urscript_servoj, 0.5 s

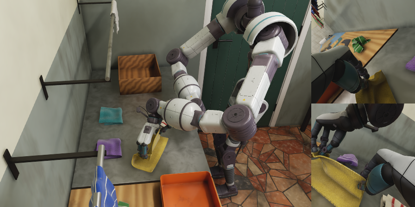R joints 59 6 -101 99 -16 -98 110, 546 230 869, 50 7 -86, 86 -17 48, 0, tips 23 47 154, 30 66 155, 6 60 155. L joints 62 54 -80 102 25 -97 117, 642 406 877, 5 14 -99, -40 -90 -15, 0, tips 21 -44 154, 34 -62 155, 6 -64 154. Torso joints 567. Base. Camera 666 1351 1913, -7 -79 -60, -100 10 -1
servoj([1.0221, 0.0971, -1.7576, 1.7202, -0.2733, -1.7139, 1.9192]) # right
rq_move(255) # right
set_thumb([0.023, 0.047, 0.154]) # right
set_index([0.030, 0.066, 0.155]) # right
set_middle([0.006, 0.060, 0.155]) # right
servoj([1.0755, 0.9421, -1.3959, 1.7730, 0.4385, -1.6928, 2.0488]) # left
rq_move(255) # left
set_thumb([0.021, -0.044, 0.154]) # left
set_index([0.034, -0.062, 0.155]) # left
set_middle([0.006, -0.064, 0.154]) # left
set_torso([0.567])
set_base([0.000, 0.000, 0.0000])

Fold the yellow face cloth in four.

servoj([1.0552, 0.1424, -1.7124, 1.7702, -0.2264, -1.6673, 1.8877]) # right
set_thumb([0.024, 0.071, 0.145]) # right
set_index([0.029, 0.050, 0.149]) # right
set_middle([0.006, 0.053, 0.151]) # right
servoj([1.1191, 0.9155, -1.4003, 1.7461, 0.4602, -1.7054, 2.0303]) # left
set_thumb([0.024, -0.071, 0.144]) # left
set_index([0.029, -0.045, 0.147]) # left
set_middle([0.007, -0.056, 0.150]) # left
set_torso([0.566])
set_base([0.000, 0.000, -0.0001])
